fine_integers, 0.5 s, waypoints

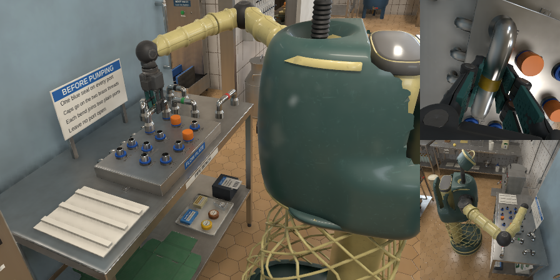R 669 -269 131, -1 0 -100, -98 18 1, 27. Base. Camera 50 925 750, 27 -81 -51, -96 -28 -6
66880,-26890,13068,20053,-24074,-66,2684,0,0,0

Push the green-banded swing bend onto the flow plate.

66912,-26913,13012,20055,-24077,-72,4602,1,0,0
